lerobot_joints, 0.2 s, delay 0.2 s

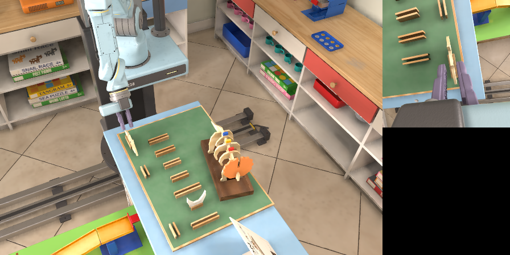R joints 29 32 3 143 -19 -37 11, 453 -141 102, 60 0 -80, 1 -100 0, 16. Torso joints 519. Camera 1331 -326 1021, -61 29 -73, 43 90 0
{"j1.pos": 29.2, "j2.pos": 31.8, "j3.pos": 2.8, "j4.pos": 143.3, "j5.pos": -18.9, "j6.pos": -36.5, "j7.pos": 10.7, "grip.pos": 22, "t1.pos": 519.1}

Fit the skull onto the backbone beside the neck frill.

{"j1.pos": 28.0, "j2.pos": 37.0, "j3.pos": 1.5, "j4.pos": 142.5, "j5.pos": -15.4, "j6.pos": -41.4, "j7.pos": 9.2, "grip.pos": 22, "t1.pos": 519.1}
